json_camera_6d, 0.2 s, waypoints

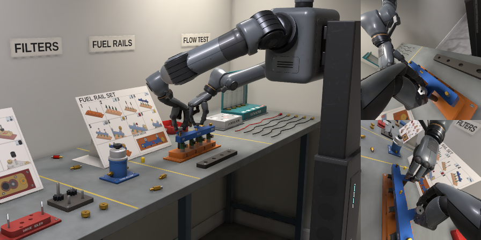R 77 8 1947, 1 98 22, -99 5 -16, 18, tips 17 29 123, 25 64 125, 6 63 124, -14 42 57. L -2 29 1844, 0 98 22, -81 12 -57, 18, tips 16 -29 124, 25 -63 126, 6 -63 125, -13 -42 57. Base. Camera 544, 0 -98 -21
{"right": {"position": [0.077, 0.008, 1.947], "rotation": [0.164, 0.215, -0.963, -0.986, 0.045, -0.158], "gripper": 0.018, "thumb": [0.017, 0.029, 0.123], "index": [0.025, 0.064, 0.125], "middle": [0.006, 0.063, 0.124], "ring": [-0.014, 0.042, 0.057]}, "left": {"position": [-0.002, 0.029, 1.844], "rotation": [0.584, 0.179, -0.792, -0.812, 0.123, -0.571], "gripper": 0.018, "thumb": [0.016, -0.029, 0.124], "index": [0.025, -0.063, 0.126], "middle": [0.006, -0.063, 0.125], "ring": [-0.013, -0.042, 0.057]}, "base": [0.000, 0.000, 0.000]}

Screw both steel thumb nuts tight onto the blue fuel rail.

{"right": {"position": [0.075, 0.007, 1.946], "rotation": [-0.295, 0.208, -0.933, -0.955, -0.061, 0.289], "gripper": 0.003, "thumb": [0.018, 0.038, 0.121], "index": [0.024, 0.059, 0.123], "middle": [0.006, 0.058, 0.123], "ring": [-0.013, 0.042, 0.057]}, "left": {"position": [-0.003, 0.028, 1.844], "rotation": [0.157, 0.217, -0.963, -0.988, 0.032, -0.154], "gripper": 0.003, "thumb": [0.016, -0.039, 0.122], "index": [0.024, -0.056, 0.123], "middle": [0.006, -0.056, 0.123], "ring": [-0.013, -0.041, 0.058]}, "base": [0.000, 0.000, 0.000]}
